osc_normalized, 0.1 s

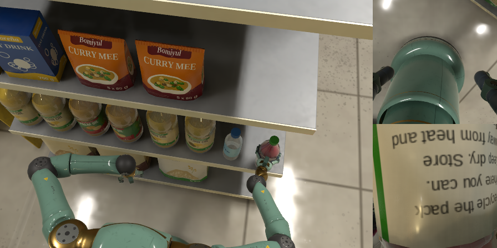R 528 -363 711, 91 -25 -34, 26 96 0, 66, tips 0 -38 97, 0 39 97. L 337 121 706, 3 6 -100, 46 -89 -4, 60, tips 0 36 97, 0 -35 97. Camera 7 -177 1972, 41 10 -90, 18 -98 -3

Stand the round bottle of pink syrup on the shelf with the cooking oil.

[0.055, -0.019, -0.031, 0.000, 0.000, 0.000, -0.23, 0.000, 0.000, 0.000, 0.000, 0.000, 0.000, 0.000, 0.000, 0.000, 0.000, 0.000, 0.000, -0.45, 0.000, 0.000, 0.000, 0.000, 0.000, 0.000]
